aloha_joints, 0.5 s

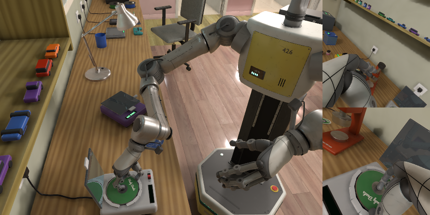R joints 52 41 -64 91 32 -66 79, 741 -168 811, -1 13 -99, 98 -18 -3, 28, tips 15 20 123, 17 80 124, 7 48 68, -11 46 61. L joints 35 42 -5 119 -129 71 -95, 628 123 1114, 29 -83 -48, -94 -34 4, 104, tips 9 10 133, 25 -112 135, 7 -113 135, -11 -113 131. Torso joints 702. Camera 1035 274 1600, -56 -54 -63, -70 71 1
[0.617, 0.726, -0.082, 2.070, -2.254, 1.245, -1.651, 1.00, 0.009, 0.010, 0.133, 0.025, -0.112, 0.135, 0.007, -0.113, 0.135, -0.011, -0.113, 0.131, 0.901, 0.714, -1.109, 1.597, 0.553, -1.158, 1.377, 0.27, 0.015, 0.020, 0.123, 0.017, 0.080, 0.124, 0.007, 0.048, 0.068, -0.011, 0.046, 0.061, 0.702]

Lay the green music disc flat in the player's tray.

[0.617, 0.726, -0.083, 2.069, -2.254, 1.244, -1.651, 1.00, 0.009, 0.010, 0.133, 0.025, -0.112, 0.135, 0.007, -0.113, 0.135, -0.011, -0.113, 0.131, 0.901, 0.714, -1.109, 1.596, 0.553, -1.158, 1.377, 0.30, 0.015, 0.018, 0.123, 0.017, 0.084, 0.125, 0.007, 0.048, 0.074, -0.011, 0.045, 0.066, 0.702]
